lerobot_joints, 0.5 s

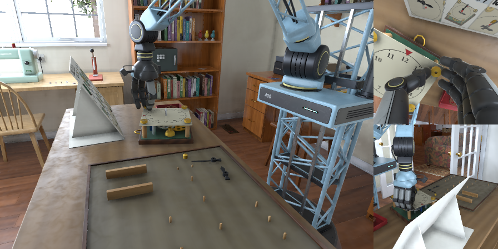R joints -16 44 -55 106 45 54 24, 634 -253 100, 1 0 -100, 11 -99 0, 21, tips 0 -22 175, 30 17 177, 0 22 178, -30 17 177. Torso joints 475. Base. Camera 912 663 396, -42 -83 -38, -89 45 2
{"j1.pos": -16.0, "j2.pos": 44.4, "j3.pos": -54.5, "j4.pos": 106.3, "j5.pos": 44.7, "j6.pos": 54.2, "j7.pos": 24.2, "grip.pos": 14, "thumb_x.pos": 0.0, "thumb_y.pos": -22.1, "thumb_z.pos": 175.0, "index_x.pos": 30.3, "index_y.pos": 16.5, "index_z.pos": 177.1, "middle_x.pos": 0.0, "middle_y.pos": 21.9, "middle_z.pos": 178.2, "ring_x.pos": -30.3, "ring_y.pos": 17.0, "ring_z.pos": 176.8, "t1.pos": 475.0, "forward.pos": 0.0, "left.pos": 0.0, "turn_left.pos": 0.0}

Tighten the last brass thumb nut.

{"j1.pos": -21.8, "j2.pos": 51.6, "j3.pos": -65.2, "j4.pos": 106.3, "j5.pos": 54.1, "j6.pos": 60.7, "j7.pos": 72.9, "grip.pos": 4, "thumb_x.pos": 0.0, "thumb_y.pos": -17.2, "thumb_z.pos": 173.1, "index_x.pos": 30.3, "index_y.pos": 15.5, "index_z.pos": 177.1, "middle_x.pos": 0.0, "middle_y.pos": 15.7, "middle_z.pos": 176.2, "ring_x.pos": -30.3, "ring_y.pos": 17.6, "ring_z.pos": 176.8, "t1.pos": 474.9, "forward.pos": 0.0, "left.pos": -0.1, "turn_left.pos": 0.0}
